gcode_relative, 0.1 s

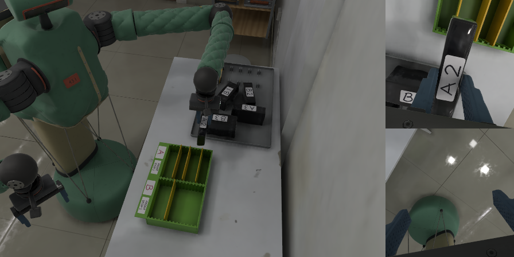R 484 -499 233, 0 0 -100, -32 -95 0, 110. L 695 93 189, 0 0 -100, -94 -35 0, 31. Camera 1077 -667 1104, -33 58 -75, 86 50 1

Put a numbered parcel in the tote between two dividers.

T1 G91 G1 X0.2 Y0.0 Z0.0
T2 G91 G1 X-3.8 Y-23.4 Z-1.6 A0.0 B0.0 C0.0 S21.1
